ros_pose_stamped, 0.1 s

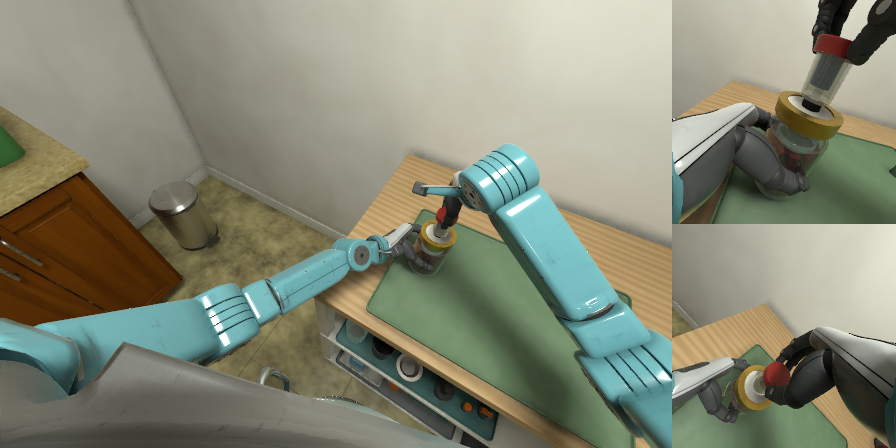R 515 -113 206, 1 0 -100, 99 -16 1, 34, tips 16 22 124, 24 72 125, 6 71 125. L 516 -111 62, 1 -87 -50, -100 -1 0, 73, tips 15 -4 124, 21 -91 126, 4 -92 125. Base. Camera 108 19 642, 59 15 -79, 25 -97 0
right_pose: {position: {x: 0.5149, y: -0.1131, z: 0.2065}, orientation: {x: 0.762, y: 0.648, z: 0.004, w: 0.000}}
right_gripper: {position: 0.0342}
right_thumb: {thumb_x: 0.0164, thumb_y: 0.0222, thumb_z: 0.1244}
right_index: {index_x: 0.0243, index_y: 0.0716, index_z: 0.1252}
right_middle: {middle_x: 0.0062, middle_y: 0.0710, middle_z: 0.1248}
left_pose: {position: {x: 0.5159, y: -0.1114, z: 0.0615}, orientation: {x: 0.615, y: -0.610, z: 0.355, w: 0.353}}
left_gripper: {position: 0.0727}
left_thumb: {thumb_x: 0.0153, thumb_y: -0.0036, thumb_z: 0.1245}
left_index: {index_x: 0.0208, index_y: -0.0906, index_z: 0.1258}
left_middle: {middle_x: 0.0042, middle_y: -0.0920, middle_z: 0.1254}
base: {forward: 0.0000, left: 0.0000, turn_left: 0.000}

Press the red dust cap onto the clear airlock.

right_pose: {position: {x: 0.5148, y: -0.1131, z: 0.1968}, orientation: {x: 0.762, y: 0.648, z: 0.001, w: 0.000}}
right_gripper: {position: 0.0193}
right_thumb: {thumb_x: 0.0201, thumb_y: 0.0542, thumb_z: 0.1134}
right_index: {index_x: 0.0221, index_y: 0.0549, index_z: 0.1205}
right_middle: {middle_x: 0.0063, middle_y: 0.0567, middle_z: 0.1198}
left_pose: {position: {x: 0.5160, y: -0.1116, z: 0.0616}, orientation: {x: 0.614, y: -0.610, z: 0.355, w: 0.353}}
left_gripper: {position: 0.0578}
left_thumb: {thumb_x: 0.0170, thumb_y: -0.0265, thumb_z: 0.1234}
left_index: {index_x: 0.0200, index_y: -0.0754, index_z: 0.1259}
left_middle: {middle_x: 0.0046, middle_y: -0.0855, middle_z: 0.1250}
base: {forward: -0.0002, left: 0.0001, turn_left: 0.000}
